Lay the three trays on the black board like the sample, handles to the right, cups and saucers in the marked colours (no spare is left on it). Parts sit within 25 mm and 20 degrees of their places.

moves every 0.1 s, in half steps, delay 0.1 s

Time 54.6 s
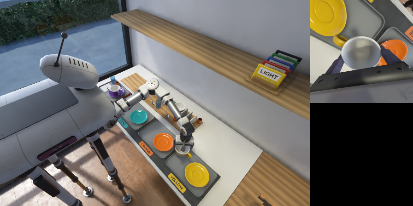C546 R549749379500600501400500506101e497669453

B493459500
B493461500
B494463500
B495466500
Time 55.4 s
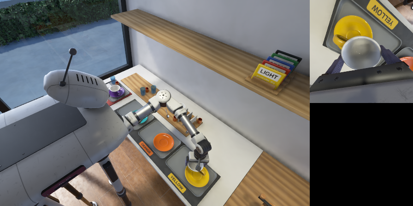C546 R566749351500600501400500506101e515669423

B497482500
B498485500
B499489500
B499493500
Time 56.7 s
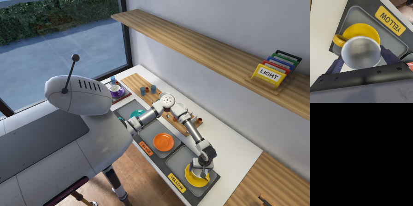C546 R571755346500600501400500506101e520673416

R500536500
R500522500
R500510500
hold
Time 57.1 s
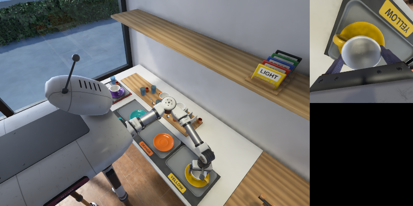C546 R571762346500600501400500506101e521676416

hold
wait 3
R499498501
hold
hold
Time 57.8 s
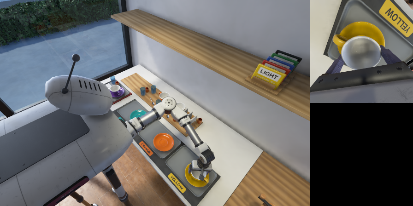C546 R571762346500600501400500506101e521676416

hold
R500500500500500500510
hold
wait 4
R500482500
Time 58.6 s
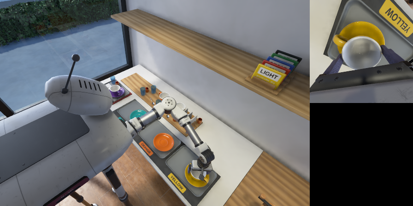C546 R571762346500600501400500506110e521676416

R500452506
R504430522501500499500
R510426546
R516442573508492499500
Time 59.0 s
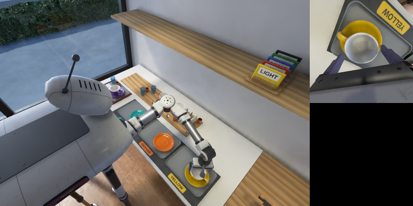C546 R572751350500600502400500506110e517669419

R520470595521482500500
R522492605530474502500
R522504608533472502500e497488497
R522508611533472502500e502512504
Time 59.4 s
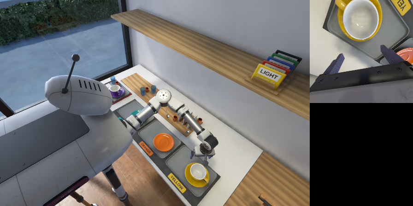C546 R575745367499599514400500494110e514664421

R519508611533472505500e506520502
R518508609532472507500
R518508607530472508500
R518506604532474509500
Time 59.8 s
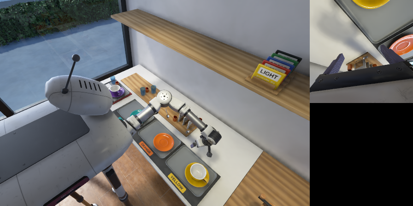C546 R579747391490593536404500474110e515666421

R516506602530474511500
R516506602529474512500
R516506602528474514500
R514508598525474514500
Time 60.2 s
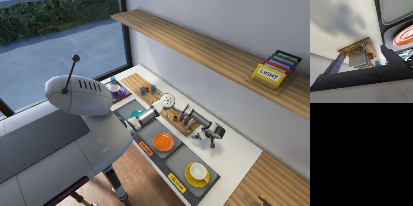C546 R583748417472580554412501452110e521672415

R514508593525476514500
R513508581522478514500
R510506565516482512500
R505504542510490506500
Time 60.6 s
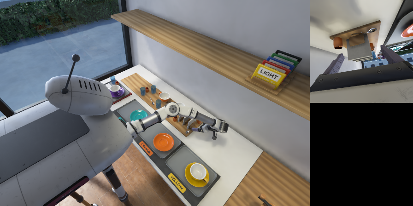C546 R586749436453566559422501437110e528684407

R503502518
R500502503501500501500
R501500499
hold
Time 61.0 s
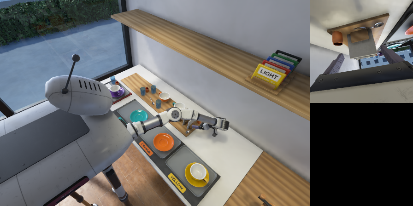C546 R586749440450563559424501435110e529686406

hold
hold
R490518515
R478536528
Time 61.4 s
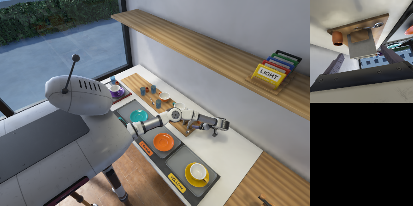C546 R586750440450563560424501435110e528687407

R474542533
R475536531
R480526522
R485518516
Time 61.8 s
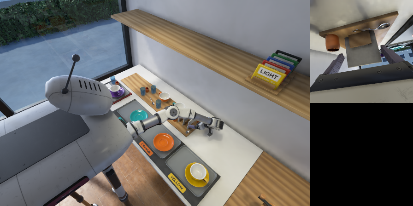C546 R581757447450563559424501435110e526688412

R492510509
hold
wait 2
R501500499500500500483
hold
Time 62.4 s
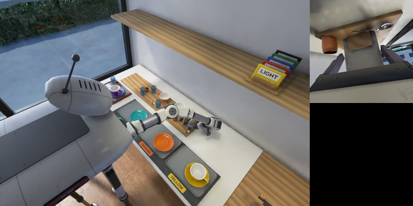C546 R579759448450563559424501435110e525688414

hold
hold
hold
hold
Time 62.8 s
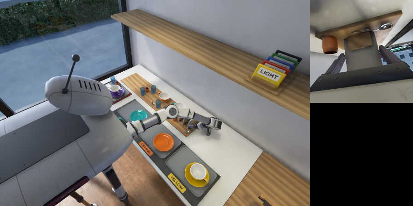C546 R579759448450563559424501435097e525689414

R500488500
R500468500
R500440500497500497500
R499414499493500493500
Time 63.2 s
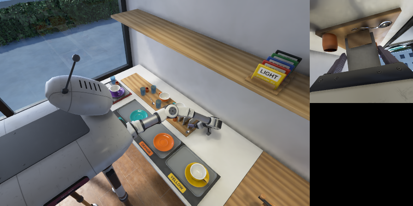C546 R579755448450563559424501435094e523684415

R490402496484500488500
R478404494476500482500
R457418491473500476500
R434438487472500475500
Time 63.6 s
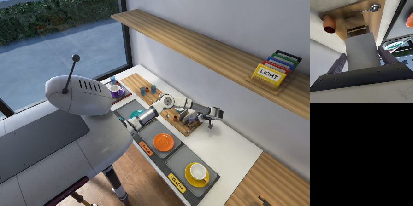C546 R576735447458576550424501435094e510665425

R415464484470500476500
R404488482469500478500e366470582
R401504482469500478500e358516591
R400516483470498476500e355530580
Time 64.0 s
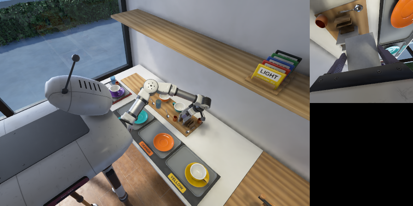C546 R557729443473591532423501436094e482658442

R401524485470498476500e354542566
R404528482470500476500e353560554
R405532483469500475500e351566539
R405532483467498476500e347552519
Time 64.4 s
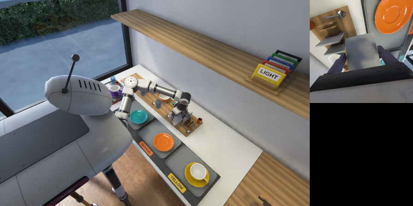C546 R539733440488598515423501436094e458665452

R404532482469498478500e346540499
R404534482470500476500
R407536482470500476500
R410540484470500476500
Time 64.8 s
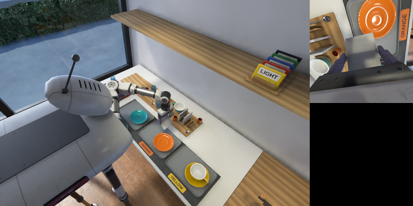C546 R516741435509599489424500435094e417680451

R414546485470500476500
R420554485470500476500
R427564486472500478500
R438574488472500478500
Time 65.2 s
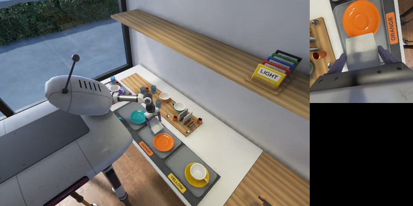C546 R500750432524592471424500435094e395694440

R455576490473500479500
R476574494476500482500
R489562498482500487500
R496546499e499540483
